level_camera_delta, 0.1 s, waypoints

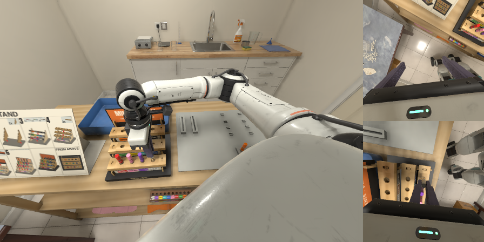R -122 419 249, 0 100 0, 8 0 -100, 15. L -450 237 -33, 0 100 0, 80 0 60, 128. Base. Head -37 45. Camera 561, 0 71 71, 100 0 0

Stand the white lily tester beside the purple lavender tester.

R499504501500499501485 L500500500 B500500500 E502500
